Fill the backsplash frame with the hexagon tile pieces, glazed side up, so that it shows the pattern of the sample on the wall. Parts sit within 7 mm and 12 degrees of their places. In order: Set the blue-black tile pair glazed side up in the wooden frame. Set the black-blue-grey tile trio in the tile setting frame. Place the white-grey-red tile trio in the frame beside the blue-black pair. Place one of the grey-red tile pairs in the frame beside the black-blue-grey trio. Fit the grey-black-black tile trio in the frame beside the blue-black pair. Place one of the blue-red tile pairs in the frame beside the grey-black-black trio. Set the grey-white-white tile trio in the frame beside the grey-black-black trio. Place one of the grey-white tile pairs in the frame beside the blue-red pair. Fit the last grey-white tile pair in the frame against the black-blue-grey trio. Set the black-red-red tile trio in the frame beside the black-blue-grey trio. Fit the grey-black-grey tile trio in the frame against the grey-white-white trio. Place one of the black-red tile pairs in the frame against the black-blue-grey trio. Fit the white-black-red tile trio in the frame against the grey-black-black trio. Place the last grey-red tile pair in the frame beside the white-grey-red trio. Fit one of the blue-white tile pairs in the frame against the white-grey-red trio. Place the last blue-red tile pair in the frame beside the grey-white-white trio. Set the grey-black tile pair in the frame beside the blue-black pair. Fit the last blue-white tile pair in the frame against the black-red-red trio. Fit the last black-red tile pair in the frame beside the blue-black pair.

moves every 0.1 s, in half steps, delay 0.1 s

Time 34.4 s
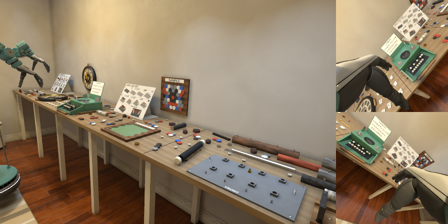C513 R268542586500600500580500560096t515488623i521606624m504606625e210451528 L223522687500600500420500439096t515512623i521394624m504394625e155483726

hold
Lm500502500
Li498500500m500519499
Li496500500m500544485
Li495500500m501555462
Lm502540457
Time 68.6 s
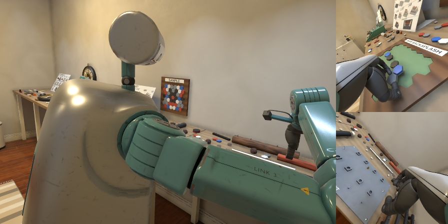C513 R599564396502600504556496583023t517521606i516573607m506544574e567551312 L449606553517596523570504429016t517475607i517433608m506455563e396530504

L500506500t500493497i502509495
L500504500t500498499i501503499
L500504500t500501500i500499500
Lt500502500
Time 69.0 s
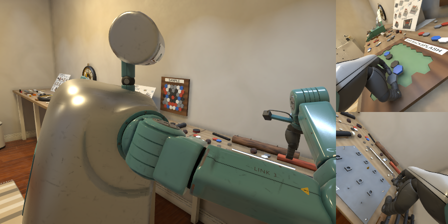C513 R599564396502600504556496583023t517521606i516573607m506544574e567551312 L449607553517596523570504429016t517475607i518433608m506455563e397530504

Lt500503500i500498500
Lt500503500i500497500
Lt499503500i499495500m500501505
L500498500m500502507
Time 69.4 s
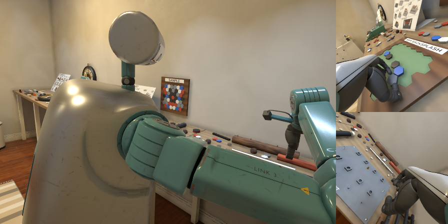C513 R599564396502600504556496583023t517521606i516573607m506544574e567551312 L449607553517596523570505429021t517478607i517430608m506455563e397530504

L500492500m500502508
L500480500m500500506
L504458501496504505500m500499504
L510442502493512508500
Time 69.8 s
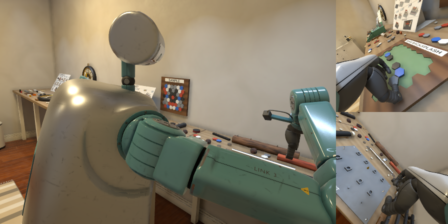C513 R599564396502600504556496583023t517521606i516573607m506544574e567551312 L449604553517596523570505429023t516479607i516427608m506457572e396530504

L521448502491526512500
L533466504490540513500m500500501
L545484507492552514500
L553494506492562514500
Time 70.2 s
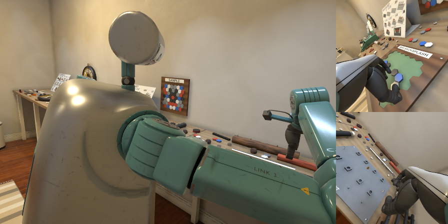C513 R599564396502600504556496583023t517521606i516573607m506544574e567551312 L454595553512598513552505415023t516480607i516427608m506456574e395528503

L557498508496568511500e501506503
L559500509498570506500
L560500507501572503500
L558500506501572503500
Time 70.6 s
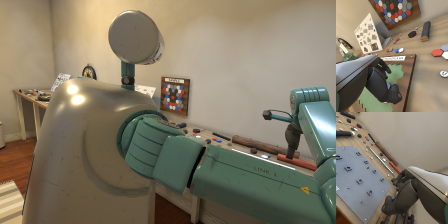C513 R599564396502600504556495583023t517521606i516573607m506544574e567551312 L466595555509599505505504400023t516480607i516427608m506456574e396529503

L558500506500570504500
L559500509500570504500
L559500509501570503500
L558500506504570501500
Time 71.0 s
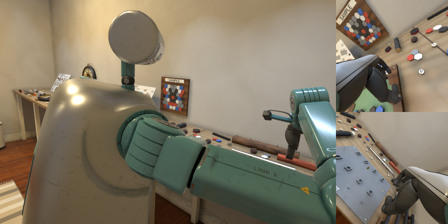C513 R599564396502600504556496583023t517521606i516573607m506544574e567551312 L479595556508600500454504411023t516480607i516427608m506456574e398529505

L558500506504570501500
L560500507503570503500
L560500507503572503500
L560500507504572501500
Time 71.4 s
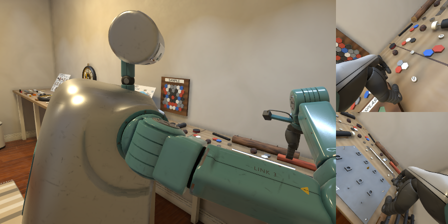C513 R599564396502600504556496583023t517521606i516573607m506544574e567551312 L492595557506600499416504445023t516480607i516427608m506456574e405534510

L558502506504570501500
L559500504506570500500
L553504502504564500500
L544510503504554500500
